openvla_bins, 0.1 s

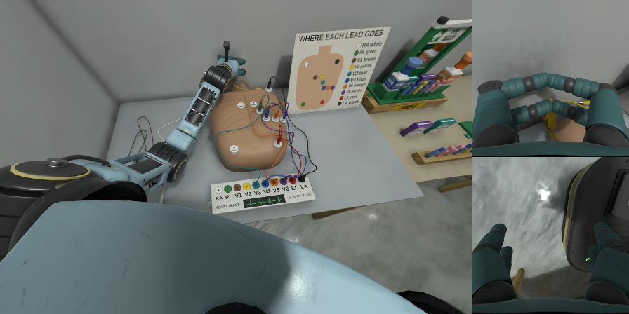R 240 664 701, -2 51 86, -96 -25 13, 112, tips 19 -66 131, 19 66 131, -19 66 131, -19 -66 131. L -11 -397 685, 23 -67 71, 97 22 -12, 0, tips 19 2 108, 19 -7 111, -19 -4 106, -19 9 105. Base. Head 20 62. Camera 1359, 0 -47 -88

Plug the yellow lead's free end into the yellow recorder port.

128 128 128 128 128 128 255 128 128 128 128 128 128 128 128 128 128 128 128 131 126 127 130 127 127 0 128 128 128 128 128 128 128 128 128 128 128 128 128 128 128 128 128
